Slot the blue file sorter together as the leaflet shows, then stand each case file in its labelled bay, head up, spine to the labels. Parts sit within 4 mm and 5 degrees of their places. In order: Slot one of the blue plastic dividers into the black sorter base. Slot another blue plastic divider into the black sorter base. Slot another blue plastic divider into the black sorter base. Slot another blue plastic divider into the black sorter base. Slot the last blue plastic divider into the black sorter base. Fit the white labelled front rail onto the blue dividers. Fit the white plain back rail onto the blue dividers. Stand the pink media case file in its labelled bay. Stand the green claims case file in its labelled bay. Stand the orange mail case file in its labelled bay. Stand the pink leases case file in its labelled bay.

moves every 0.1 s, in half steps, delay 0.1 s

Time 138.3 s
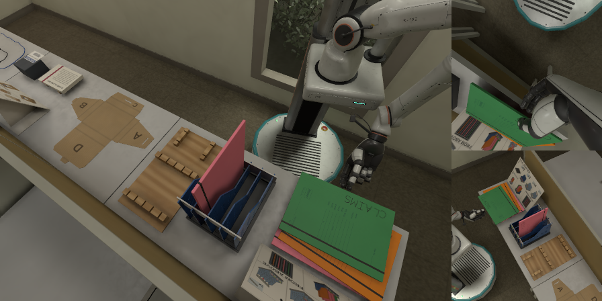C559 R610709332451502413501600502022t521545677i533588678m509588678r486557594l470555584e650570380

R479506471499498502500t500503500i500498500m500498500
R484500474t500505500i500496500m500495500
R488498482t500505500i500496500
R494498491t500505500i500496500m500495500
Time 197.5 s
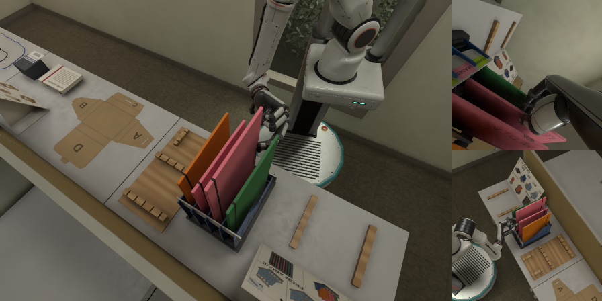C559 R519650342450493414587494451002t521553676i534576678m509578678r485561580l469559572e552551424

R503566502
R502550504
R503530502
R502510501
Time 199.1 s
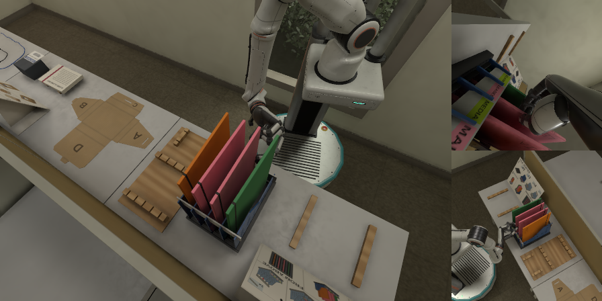C559 R519669343451493413587494451002t521553676i534576678m510578678r485561580l469559572e537568420

R503502500t507532487m497483491
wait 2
R502500501
R499500502
hold
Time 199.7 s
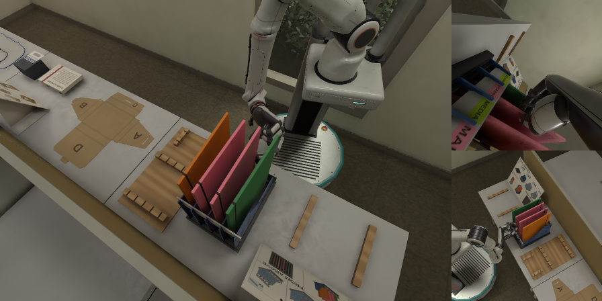C559 R519669343451493413587495451002t521553676i534576678m509578678r485561580l469559572e537568420

R499502502501500498500t505525490i497488495m499487493
Rt502509498i499496499m500496498
Rt500499500i500501500m500501500
Rt500499500i500501500m500501500
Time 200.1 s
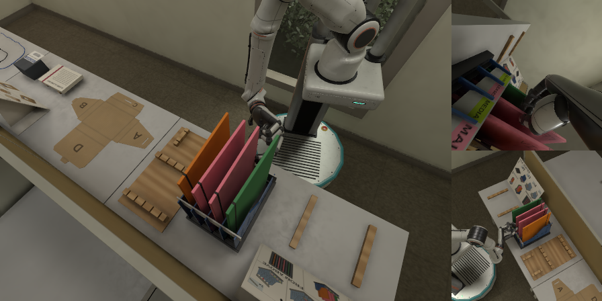C559 R519669343451494413587494451003t521553676i534576678m509578678r485561580l469559572e537568420

Rt501499500i500502500m500502500
Rt501499500i500502500m500502500
Rt501496500i500505500m500506500r500499502l500499502
R502498501i500505500m500504500r501496505
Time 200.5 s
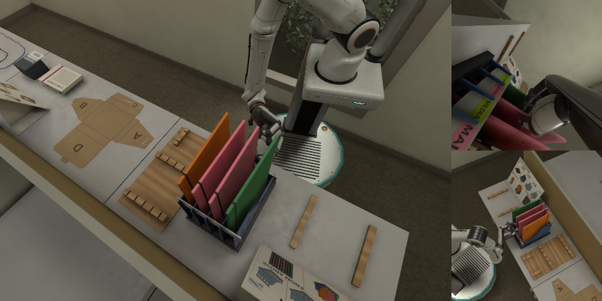C559 R519670343451494413587494451008t521551677i534579678m509580678r485561580l469559572e537568420

Rt500498500r500497509l501497507
Rt500501500r500499506l501499504
Rr500500504l501498507
Rr500500503l501499506
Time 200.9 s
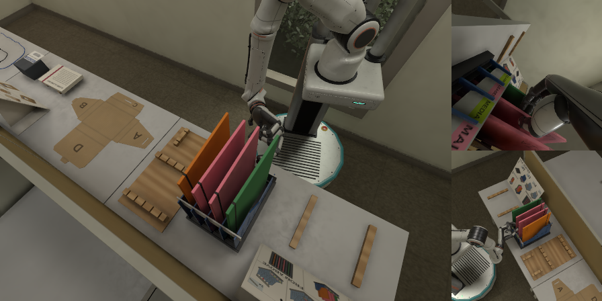C559 R519669343451494413587494451015t521548677i534584678m509584678r486557587l469557578e537568420

hold
Rr500500503
Rr500500503
Rr500500503
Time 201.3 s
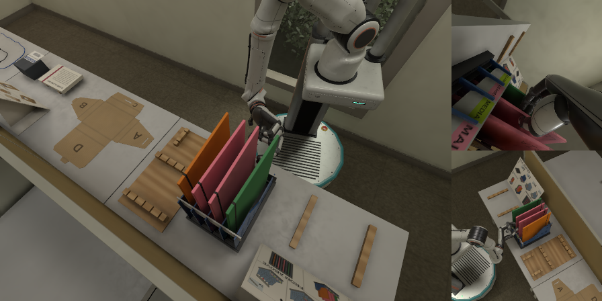C559 R519669343451494413587494451014t521549677i534584678m509584678r486557591l470556584e537568420

hold
Rl500500501
hold
hold
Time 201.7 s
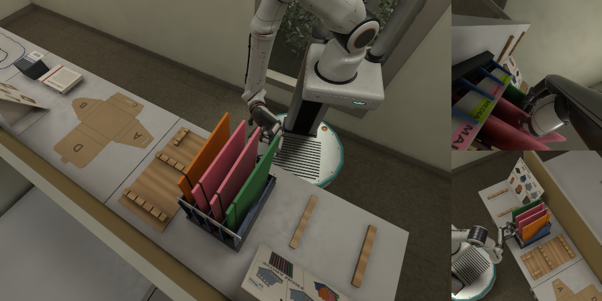C559 R519669343451494413587494451014t521549677i534584678m509584678r486557594l470556584e537568420

Rl501500500
hold
hold
hold
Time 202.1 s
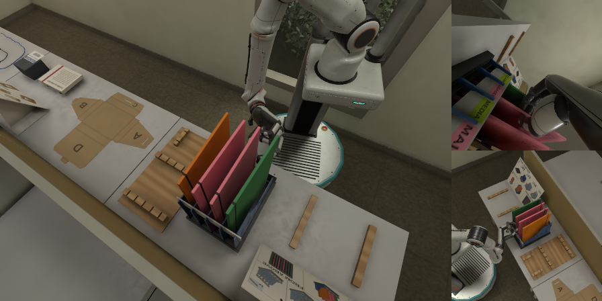C559 R519669343451494413587494451014t521549677i534584678m509584678r486557594l470556585e537568420

hold
hold
Rt500499500i500502500m500501500
Rt500497500i500503500m500503500
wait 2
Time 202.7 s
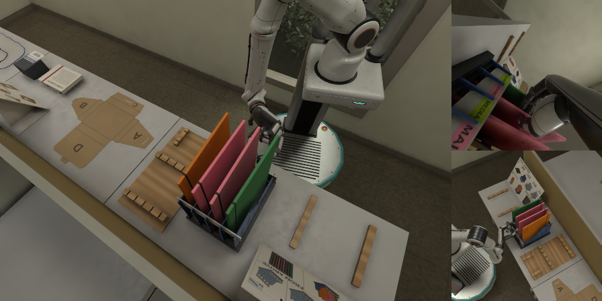C559 R519669343451494413587494451018t521547677i534586678m509586678r486557594l470556585e537568420

hold
hold
R507498510
R513498519
R521498532
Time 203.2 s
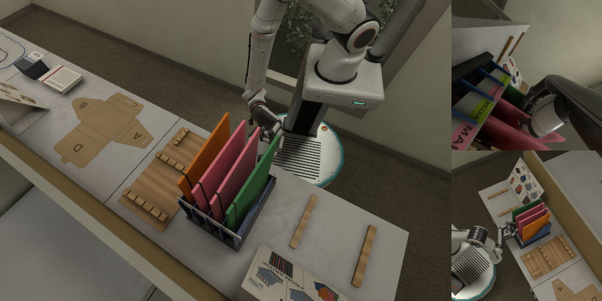C559 R520669344451494413587494451020t521546677i534587678m509587678r486557594l470556585e537568421

R528498544
R538492561
R545484571t500498500i500503500m500502499
R545478568t500492500i500508500m500508499
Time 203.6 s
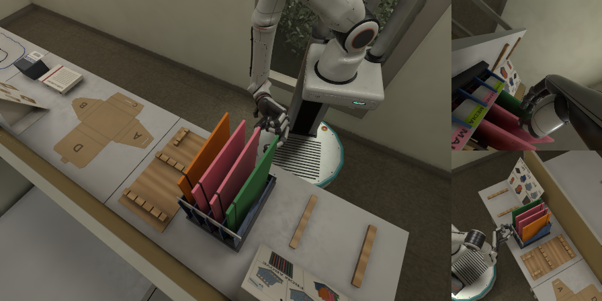C559 R526668356451493413587494451020t521546677i534587678m509587678r486557594l470556585e536567428

R538480557t500487500i500513500m500513500
R528484540t501487500i500512500m500512500
R517490524
R507496510m500503500
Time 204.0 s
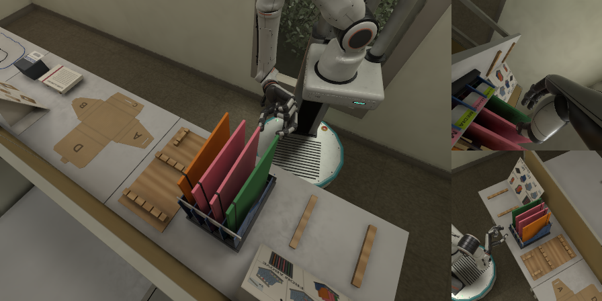C559 R533665367451493413587494451046t521532677i534600678m509600678r486557594l470556585e538563439

Rt500499500
hold
hold
R502498501
hold
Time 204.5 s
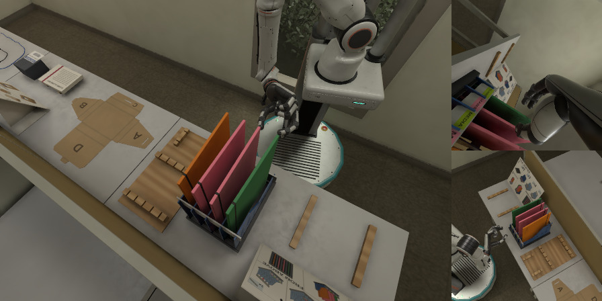C559 R534665367451494413587494451050t522530677i534602678m509602678r486557594l470556585e539562440

hold
hold
hold
hold
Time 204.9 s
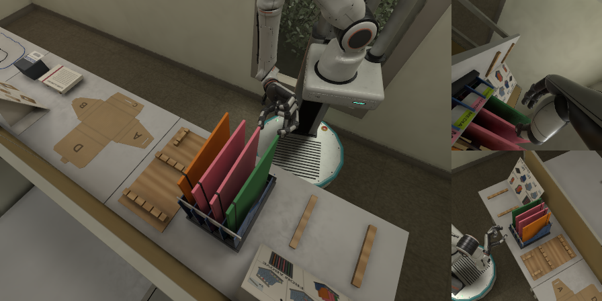C559 R534664368451494413587494451050t521530677i534602678m509602678r486557594l470556585e539562440

hold
hold
hold
hold
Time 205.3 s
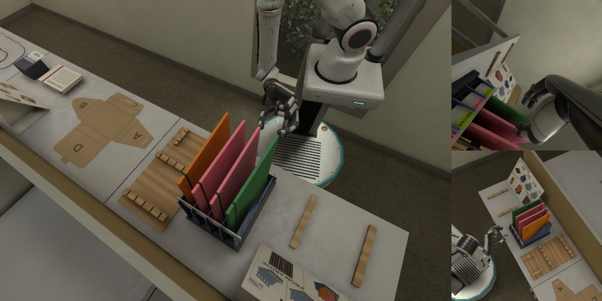C559 R534664368451494413587494451050t521530677i534602678m509602678r486557594l470556585e539562440

done
